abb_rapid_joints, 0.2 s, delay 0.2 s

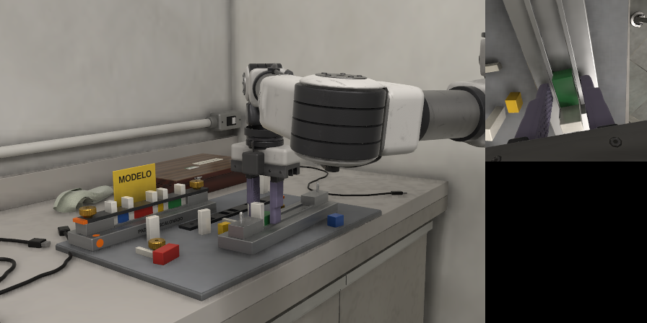R joints -86 91 85 125 -93 -93 40, 604 154 55, 1 1 -100, -99 -17 -1, 32. Torso joints 663. Camera -52 834 317, 71 -68 -18, -69 -72 -2
MoveAbsJ [-85.5,91.4,84.9,125.3,-93.4,-93.0,40.2], vmax, fine, tool0;
g_MoveTo 32.3;
Set_torso [662.7];

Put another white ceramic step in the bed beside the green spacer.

MoveAbsJ [-85.4,92.2,83.0,125.0,-95.2,-94.2,40.2], vmax, fine, tool0;
